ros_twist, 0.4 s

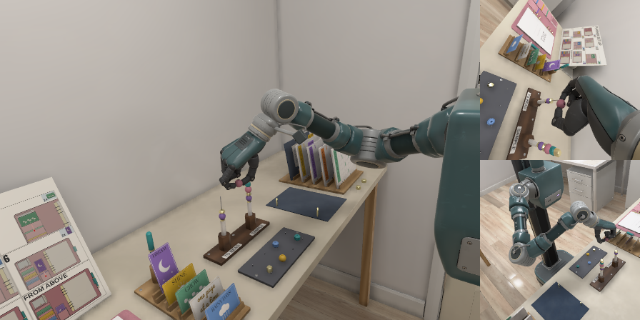R 535 -41 179, 30 -10 -95, 32 95 0, 7, tips 18 31 106, 18 62 108, 6 44 67, -10 42 59, -22 40 54. Base. Camera 91 488 480, 60 -74 -32, -79 -61 -8

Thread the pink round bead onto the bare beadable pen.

twist: {linear: {x: 0.094, y: 0.053, z: -0.022}, angular: {x: 0.00, y: -0.01, z: 0.14}}
gripper: {position: 0.000}
thumb: {thumb_x: 0.000, thumb_y: 0.003, thumb_z: -0.001}
index: {index_x: 0.000, index_y: -0.004, index_z: 0.000}
middle: {middle_x: 0.000, middle_y: 0.000, middle_z: 0.000}
ring: {ring_x: 0.000, ring_y: -0.002, ring_z: 0.000}
little: {little_x: 0.000, little_y: 0.000, little_z: 0.000}
cmd_vel: {linear: {x: 0.000, y: 0.000}, angular: {z: 0.000}}
